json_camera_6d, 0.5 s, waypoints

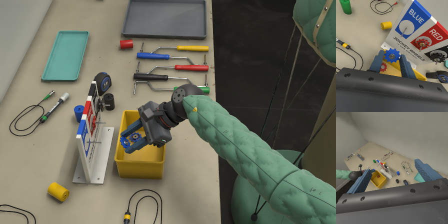R -81 -551 1095, -62 76 -19, -73 -47 50, 110. L -108 80 1069, -76 51 40, -29 -82 50, 40. Camera 1762, 0 -70 -71
{"right": {"position": [-0.081, -0.551, 1.095], "rotation": [-0.290, -0.448, -0.845, -0.729, -0.469, 0.499], "gripper": 0.110}, "left": {"position": [-0.108, 0.080, 1.069], "rotation": [-0.577, -0.265, -0.773, -0.289, -0.818, 0.497], "gripper": 0.040}}

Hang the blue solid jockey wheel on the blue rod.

{"right": {"position": [-0.081, -0.552, 1.095], "rotation": [-0.289, -0.448, -0.846, -0.729, -0.470, 0.498], "gripper": 0.110}, "left": {"position": [-0.142, 0.085, 1.064], "rotation": [-0.160, -0.634, -0.757, -0.019, -0.765, 0.644], "gripper": 0.030}}
